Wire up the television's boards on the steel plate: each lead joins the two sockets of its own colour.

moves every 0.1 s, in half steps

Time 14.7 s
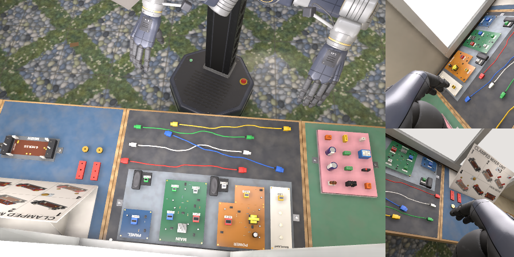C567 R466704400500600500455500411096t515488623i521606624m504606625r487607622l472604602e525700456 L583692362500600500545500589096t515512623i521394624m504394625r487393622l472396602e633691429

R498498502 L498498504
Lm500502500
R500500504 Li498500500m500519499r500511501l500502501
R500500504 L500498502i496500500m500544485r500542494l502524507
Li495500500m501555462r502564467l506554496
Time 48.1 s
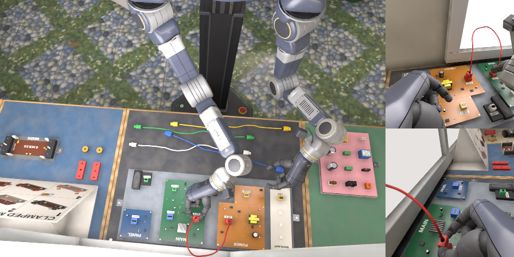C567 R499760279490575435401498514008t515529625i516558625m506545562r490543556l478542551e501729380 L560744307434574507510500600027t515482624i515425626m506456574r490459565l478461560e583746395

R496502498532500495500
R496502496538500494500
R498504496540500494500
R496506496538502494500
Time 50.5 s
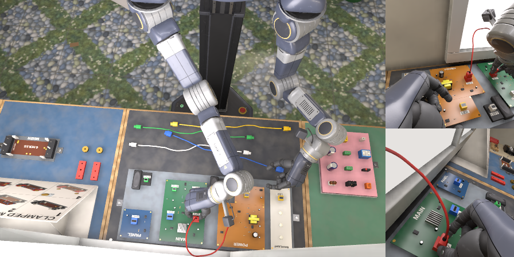C567 R499762279494595470400496506007t517530624i516558626m506545563r490543556l478542551e504716367 L560744307434574507510500600027t515482624i515425626m506456574r490459565l478461560e583746395

hold
hold
Le487502493
Le477502490
Le477500490
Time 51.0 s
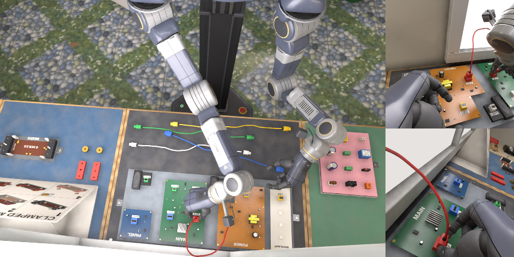C567 R499762278494595470400496506007t517530624i516558626m506545563r490543556l478542551e504716367 L560744307433574507510500600027t515482624i515425626m506456574r490459565l478461560e580746394

Rt503532486 Le479500492
Le479500490
Le479500490
Le479500490
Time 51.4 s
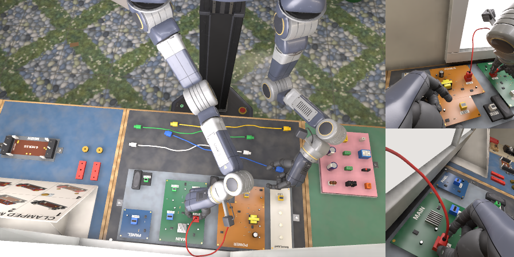C567 R499762279494595470400496506007t517530624i516558626m506545563r490543556l478542551e504716367 L560745307434574507510500600027t515482624i515425626m506456574r490459565l478461560e575746392

Le479498490
Le479498488
Le477498488
Le475496486
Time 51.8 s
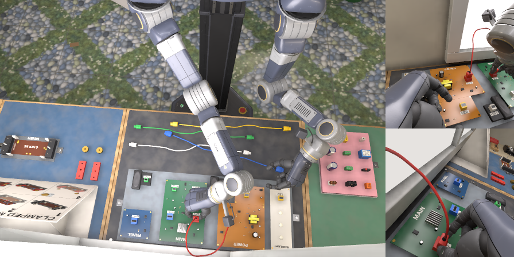C567 R499762279494595470400496506007t517530624i516558626m506545563r490543556l478542551e504716367 L560745307434574507510500600027t515482624i515425626m506456574r490459565l478461560e571746390

Le475494486
Le472494485
L498498502e470494483
Rt502520493i503481492 L496498502e475494486
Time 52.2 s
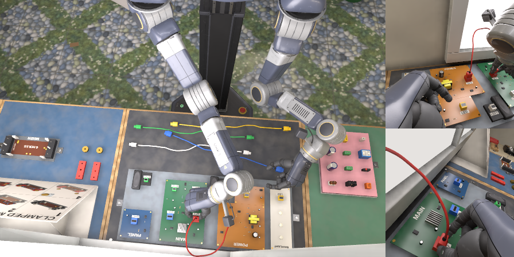C567 R499762279494595470400496506007t517530624i516558626m506545563r490543556l478542551e504716367 L560744307433574507510500600027t515482624i515425626m506456574r490459565l478461560e564745388

R496502504t500503499i500497499 L497496508499500494500e486498497
R497498508t500499500i500501500 L495496515499500486500
R498490516t500498500i500503500e509506513 L494494521498500476500
R499480530t499498500i499503500 L491494529497500470500
